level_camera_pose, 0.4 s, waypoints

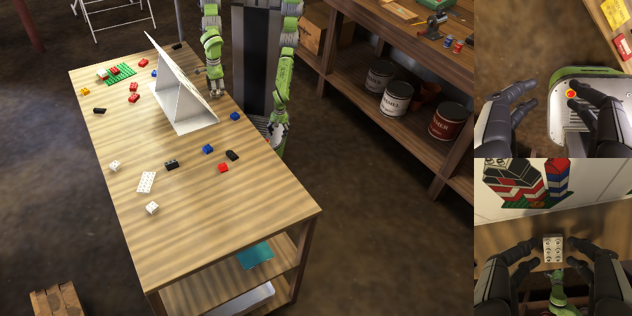R -116 1038 1396, 0 100 0, -33 0 94, 44, tips 18 -30 147, 18 30 147, -18 30 147, -18 -30 146. L 204 1423 1524, 0 100 0, -97 0 26, 49, tips 18 33 146, 18 -33 146, -18 -33 146, -18 33 146. Base. Camera 1865, -1 73 68, 100 2 0
R471759599500600500467500594044t500500500i500500500m500500500r500500500 L551856631500600500403500526049t500500500i500500500m500500500r500500500 B500500500

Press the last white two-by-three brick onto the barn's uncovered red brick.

R471761599500600500467500594044i500500499m500500499r500499500 L551856631500600500403500526050t500501501i500500501m500500501r500500501
